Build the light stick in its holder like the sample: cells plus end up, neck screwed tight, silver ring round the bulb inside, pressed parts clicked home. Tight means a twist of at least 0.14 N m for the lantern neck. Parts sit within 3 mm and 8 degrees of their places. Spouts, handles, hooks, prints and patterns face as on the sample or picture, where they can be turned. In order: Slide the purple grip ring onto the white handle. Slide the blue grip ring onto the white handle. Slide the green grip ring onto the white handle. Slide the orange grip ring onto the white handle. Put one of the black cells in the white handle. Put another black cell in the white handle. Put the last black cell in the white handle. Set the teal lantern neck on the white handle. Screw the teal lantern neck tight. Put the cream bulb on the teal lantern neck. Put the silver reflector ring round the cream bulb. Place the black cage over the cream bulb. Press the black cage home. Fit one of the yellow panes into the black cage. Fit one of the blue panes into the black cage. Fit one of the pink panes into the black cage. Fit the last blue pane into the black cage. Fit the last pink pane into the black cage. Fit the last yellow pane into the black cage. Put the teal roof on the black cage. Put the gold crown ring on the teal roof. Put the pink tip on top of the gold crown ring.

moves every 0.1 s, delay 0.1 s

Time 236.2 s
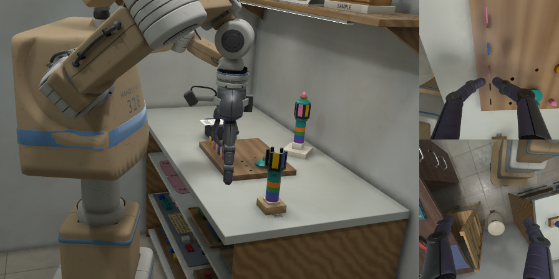C520 R512592461500600500501500600126t500426646i500574647e484518415 L521658669500600500595500530012t500514646i500486646e474559663

hold
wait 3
L500497498
L500497497
hold
hold
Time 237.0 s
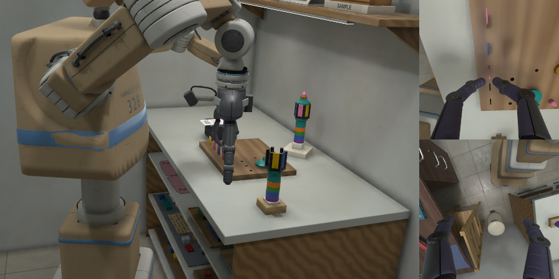C520 R512592461500600500501500600126t500426646i500574647e484518416 L521658669500600499595500530012t500514646i500486646e475559662

hold
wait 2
L499504500
L499510500
L499513500
L499513500
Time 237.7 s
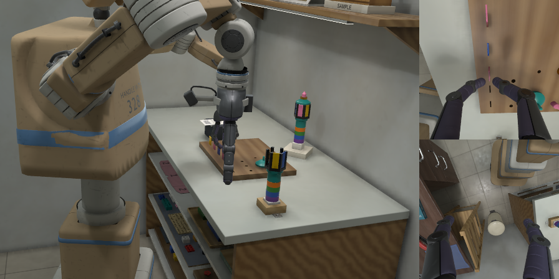C520 R512592461500600500501500600126t500426646i500574647e484518416 L521661669500600499595500530012t500514646i500486646e476560662

L499511499
L499509499
L499504499
hold
L499498499
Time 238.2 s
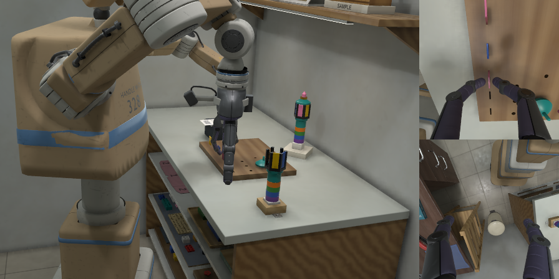C520 R512592461500600500501500600126t500426646i500574647e484518416 L521667669500600499595500530012t500514646i500486646e477564661

hold
Lt500496500i500505500
hold
Lt500495500
Lt500496500i500505500
Lt500496500i500505500
Lt500498500i500502500
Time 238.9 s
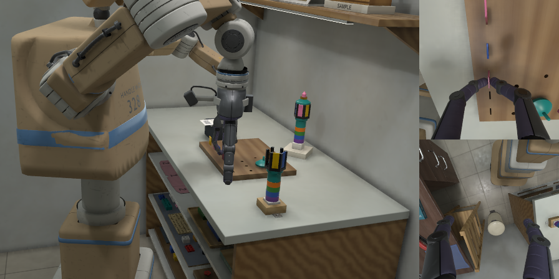C520 R512592461500600500501500600126t500426646i500574647e484518416 L521667669500600499595500530001t500509646i500491647e477564661

Lt500496498i500506497
Lt500491495i500513493
L499498499t500488494i500519490
L499493499i500518491
L499487499t500488494
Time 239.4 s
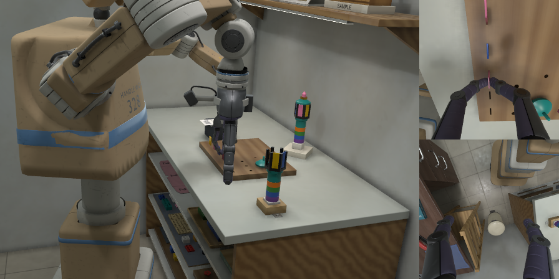C520 R512592461500600500501500600126t500426646i500574647e484518416 L521667669500600499595500530000t500507645i500493646e477564661

L499484499
L499483498
L501479493
L504475485
L509474472
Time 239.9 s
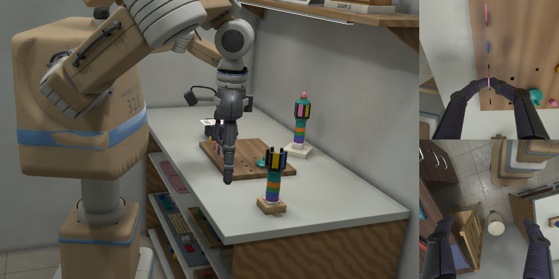C520 R512592461500600500501500600126t500426646i500574647e484518416 L522657667500600499595500530000t500507645i500493646e475560662

L513473462
L514472457
L515472456500499500500e519485488
L514473456
L514472456
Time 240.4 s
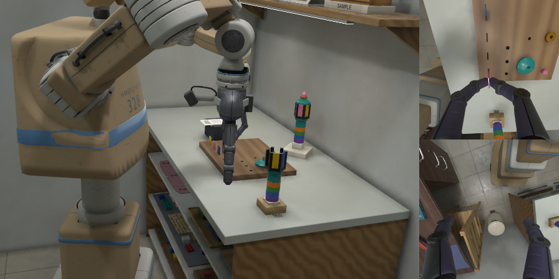C520 R513592461500600500501500600126t500426646i500574647e484518416 L529643647501600500595499531000t500507645i500493646e480553660

L514472456e524482480
L515472456e525476476
L514472456e524475473
L514473457e523477471
L514473458500499500500e522478468
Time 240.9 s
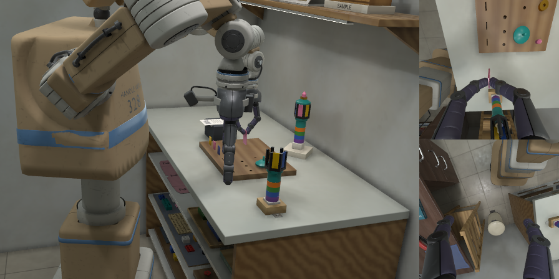C520 R512592461500600500501500600126t500426646i500574647e484518416 L537629623501600500595499531000t500507645i500493646e491542649

L514473457e520479466
L514473457e518479464
L514474457e517482462
L515481456499499500500e518489459
L515488455
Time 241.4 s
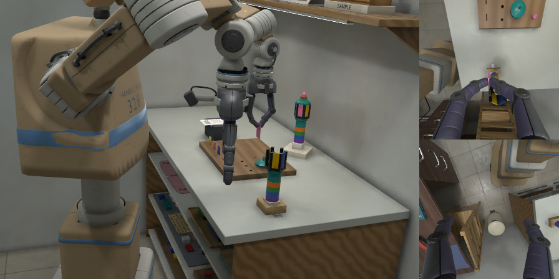C520 R512592461500600500501500600126t500426646i500574647e484518416 L545615599500600500595499532000t500507645i500493646e500530630

L514493458
L511497465
L508499475
L504499485
L501499493
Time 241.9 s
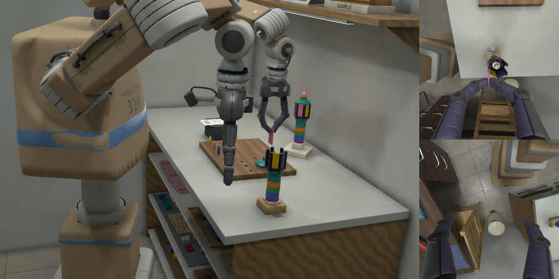C520 R513592461500600500501500600126t500426646i500574647e484518415 L551613580500600500594500533000t500507645i500493646e507530611

hold
hold
hold
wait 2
L498499502
L498499503
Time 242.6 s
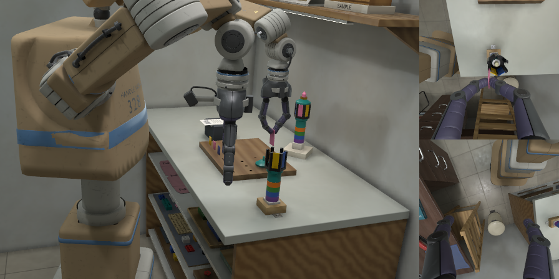C520 R512592461500600500501500600126t500426646i500574647e484518415 L552613579500600500594500533000t500507645i500493646e507530609

hold
hold
hold
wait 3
L498504502499499502500
L497508504499499503500
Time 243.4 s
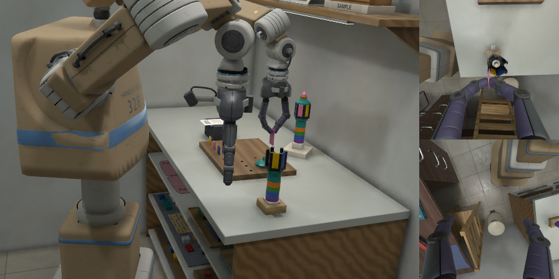C520 R512592461500600500501500600126t500426646i500574647e484518415 L551613579500600500594500533000t500507645i500493646e507530610

L498510504
L498509502
L498504501
hold
hold
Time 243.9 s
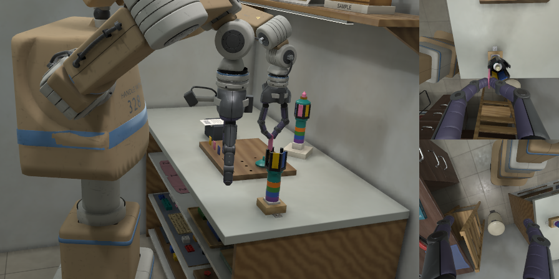C520 R512592461500600500501500600126t500426646i500574647e484518415 L551618580498600499594503534000t500507645i500493646e508533610

L498501501
L498503501
L499504501
L499503501
L498501500
L498500500
